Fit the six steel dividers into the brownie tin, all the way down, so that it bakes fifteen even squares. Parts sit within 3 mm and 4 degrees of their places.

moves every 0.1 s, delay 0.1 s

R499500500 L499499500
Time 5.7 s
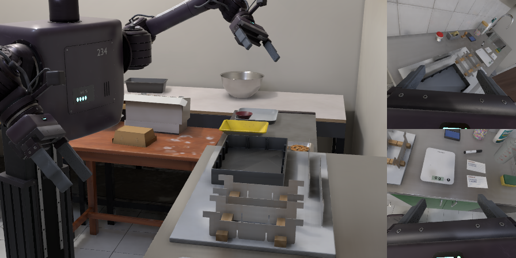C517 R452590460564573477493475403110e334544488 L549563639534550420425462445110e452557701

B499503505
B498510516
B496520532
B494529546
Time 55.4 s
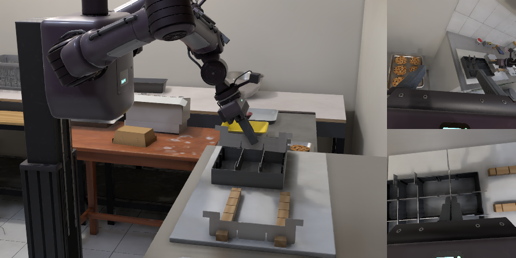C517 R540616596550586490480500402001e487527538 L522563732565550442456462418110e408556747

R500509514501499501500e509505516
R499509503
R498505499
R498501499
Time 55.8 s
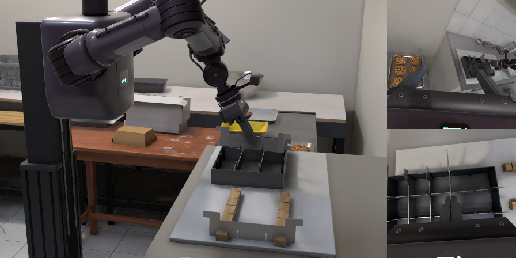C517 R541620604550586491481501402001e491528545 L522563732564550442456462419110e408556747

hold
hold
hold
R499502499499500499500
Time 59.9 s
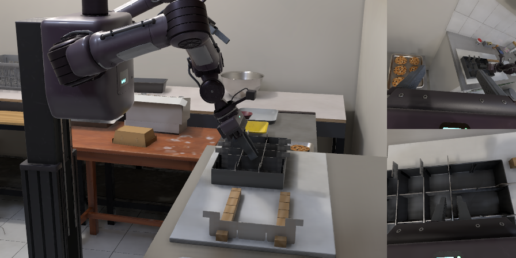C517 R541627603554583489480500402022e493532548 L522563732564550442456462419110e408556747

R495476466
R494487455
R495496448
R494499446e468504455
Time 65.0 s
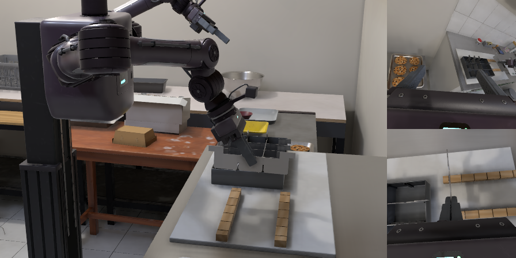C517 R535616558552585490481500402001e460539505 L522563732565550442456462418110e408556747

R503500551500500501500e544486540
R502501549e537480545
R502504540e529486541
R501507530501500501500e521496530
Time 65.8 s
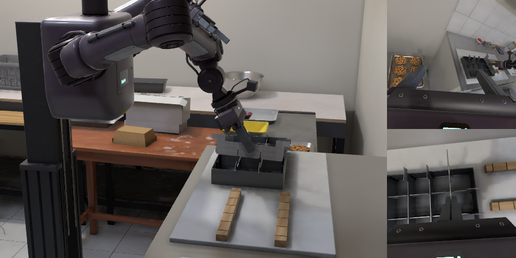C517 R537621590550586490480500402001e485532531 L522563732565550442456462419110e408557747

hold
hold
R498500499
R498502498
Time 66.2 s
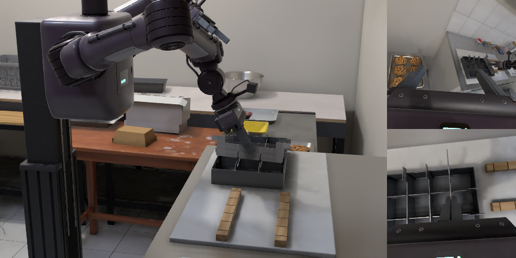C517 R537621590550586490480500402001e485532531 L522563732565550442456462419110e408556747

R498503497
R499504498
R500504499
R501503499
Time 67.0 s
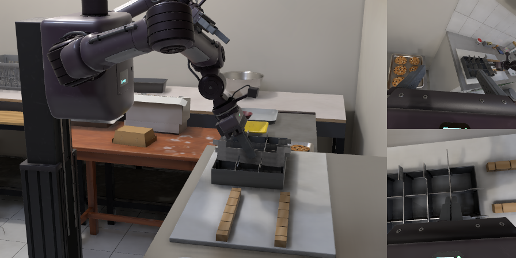C517 R538624589550586490480500402001e486534531 L522563732565550442456462419110e408556747

R498504499499500497500
R498504500500500498500
R498504500500500498500
R498505500
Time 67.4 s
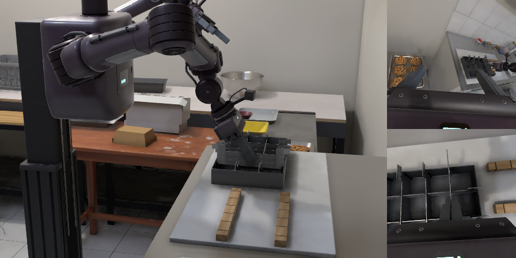C517 R538626589553584489480500402001e487535532 L522563732565550442456462419110e408556747

R498505499
R499504499
R499505499
R499505500
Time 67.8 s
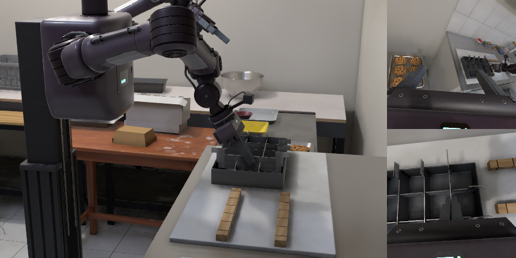C517 R538629589554583489480500402001e488536532 L522563732565550442456462419110e408556747

R499505500
R499504499
R499504499
R499505499
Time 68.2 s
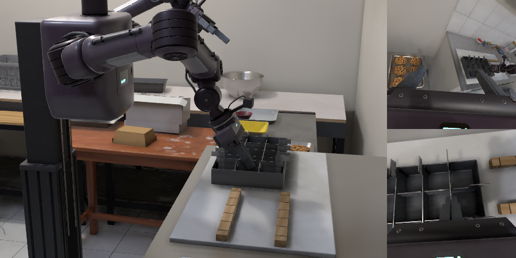C517 R538631589554583489480500402001e488537533 L522563732565550442456462419110e408556747

R499505499
R499505499
R498503500500500500521
R498500500
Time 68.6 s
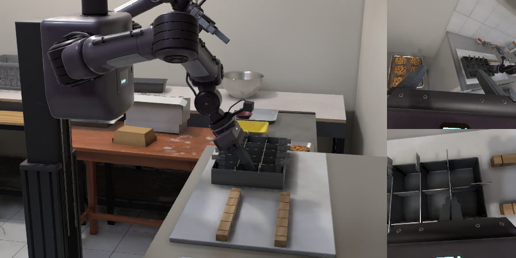C517 R538634589554583489480500402001e489539533 L522563732565550442456462419110e408556747

R498499500
hold
hold
R499499499
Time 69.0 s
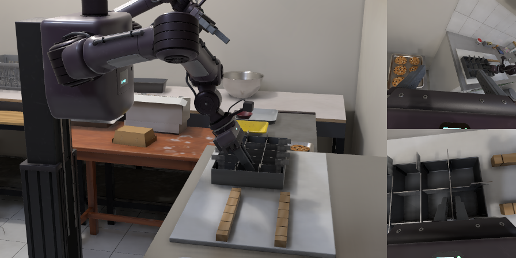C517 R538634589554583489480500402021e489539533 L522563732565550442456462419110e408557747

hold
hold
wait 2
R499493499500500499503
R498486499
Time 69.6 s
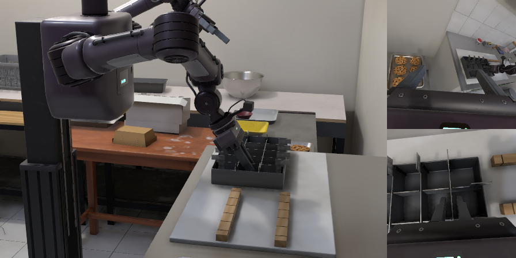C517 R538633589554583489480500402022e489539533 L522563732565550442456462419110e408556747

R498475499
R496466498e490480496
R490462497e486473496
R483462496e482466499
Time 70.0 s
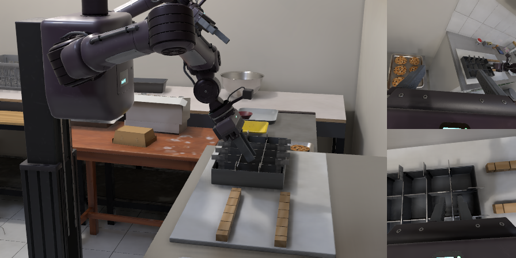C517 R537623589555583489481500402025e486533531 L522563732565550442456462419110e408557747

R475467493e477462499
R469473491e475469495
R467479489e477481490
R467484489e477483491
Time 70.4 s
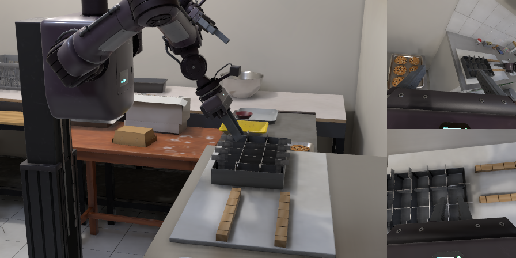C517 R527609586555583489481500402025e476518529 L522563732565550442456462419110e408557747

R475489492e481484496
R484493495e487488499
R492497498e494494500
hold
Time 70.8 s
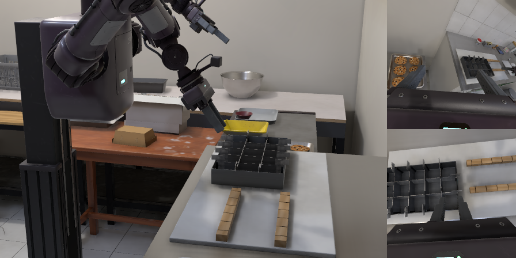C517 R517603583555583489481500402025e467512527 L522563732565550442456462419110e408556747

hold
hold
hold
hold
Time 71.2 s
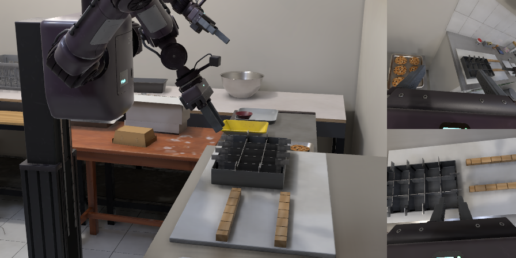C517 R516603583555583489480500402025e467511527 L522563732564550442456462419110e408557747

hold
hold
hold
hold
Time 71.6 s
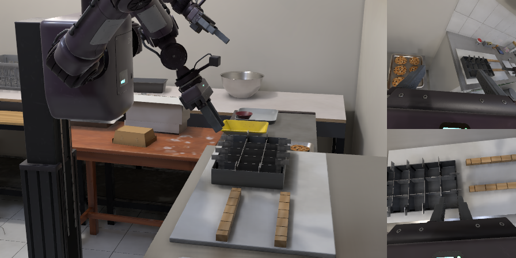C517 R516603583555583489480500402025e467511527 L522563732565550442456462419110e408557747

hold
hold
hold
hold
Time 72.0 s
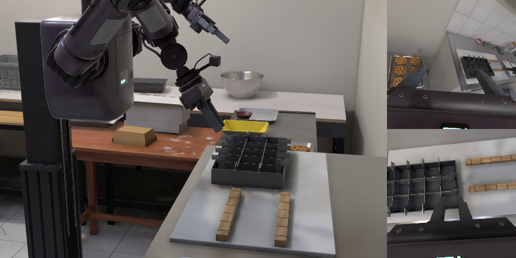C517 R516603583555583489480500402025e467511527 L522563732565550442456462419110e408557747

done
